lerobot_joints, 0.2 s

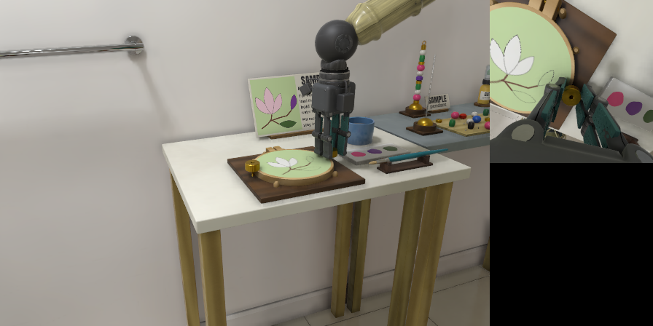R joints 123 49 40 114 101 61 70, 673 -283 52, 0 0 -100, -29 -96 0, 29. Torso joints 591. Base. Camera 234 450 351, 65 -66 -37, -72 -69 -3
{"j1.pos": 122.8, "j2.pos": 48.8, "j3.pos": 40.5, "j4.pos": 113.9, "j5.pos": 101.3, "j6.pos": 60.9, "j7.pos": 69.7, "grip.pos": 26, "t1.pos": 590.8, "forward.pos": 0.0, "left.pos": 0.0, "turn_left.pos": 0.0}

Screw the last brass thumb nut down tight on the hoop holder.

{"j1.pos": 124.3, "j2.pos": 47.8, "j3.pos": 38.4, "j4.pos": 114.0, "j5.pos": 102.5, "j6.pos": 59.5, "j7.pos": 95.8, "grip.pos": 19, "t1.pos": 590.8, "forward.pos": 0.0, "left.pos": 0.0, "turn_left.pos": 0.0}
